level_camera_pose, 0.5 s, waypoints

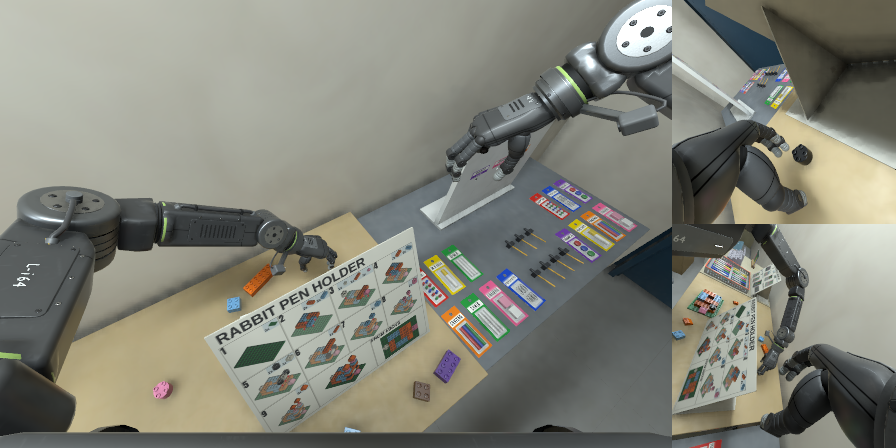R 218 279 319, 0 100 0, -100 0 6, 51, tips 13 8 105, 20 71 105, 6 71 105, -8 34 55, -18 33 50. L -49 628 352, 0 100 -1, -97 -1 -24, 51, tips 12 -7 104, 20 -71 106, 5 -71 105, -8 -34 55, -18 -33 50. Base. Head 0 52. Camera 702, 0 79 62, 100 0 0
R554570330500600500400500506051t500500500i500500500m500500500r500500500l500500500 L488657338500600499403499476051t500500500i500500500m500500500r500500500l500500500 B500500500 E500500

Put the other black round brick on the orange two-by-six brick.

R554570330500600500400500507052i501502500l501500499 L498663338500600500402500478051i500499499 E501501
